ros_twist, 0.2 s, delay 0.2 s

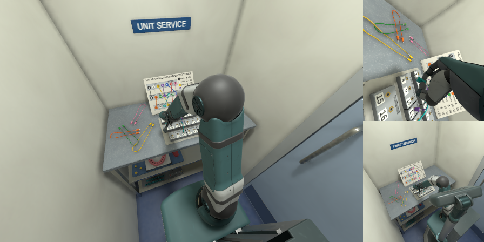R 563 57 143, 19 -26 -95, 87 48 4, 0, tips 17 35 106, 19 56 108, 6 45 63. Base. Head -19 47. Camera 16 147 740, 65 -22 -73, -32 -95 0

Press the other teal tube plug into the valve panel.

twist: {linear: {x: 0.079, y: -0.204, z: 0.114}, angular: {x: -0.55, y: -0.36, z: 0.15}}
gripper: {position: 0.000}
thumb: {thumb_x: 0.000, thumb_y: 0.000, thumb_z: 0.000}
index: {index_x: 0.000, index_y: 0.000, index_z: 0.000}
middle: {middle_x: 0.000, middle_y: 0.000, middle_z: 0.000}
cmd_vel: {linear: {x: 0.000, y: 0.000}, angular: {z: 0.00}}
head: {pan: 0.00, tilt: 0.00}
